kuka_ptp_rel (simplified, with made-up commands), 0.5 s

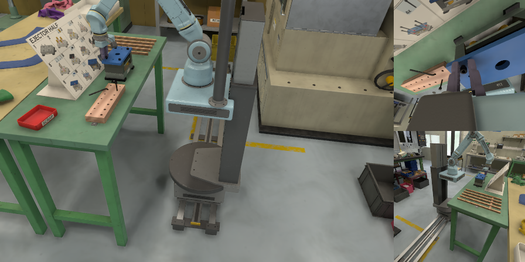R joints -8 30 -5 110 -8 47 4, 535 29 947, 1 0 -100, -28 -96 0, 15. Torso joints 515. Base. Camera -91 1323 1597, 8 -77 -63, -99 -14 4

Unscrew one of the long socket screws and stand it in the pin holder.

PTP_REL {A1 -0.97, A2 -0.53, A3 0.05, A4 1.17, A5 0.15, A6 -0.71, A7 1.20}
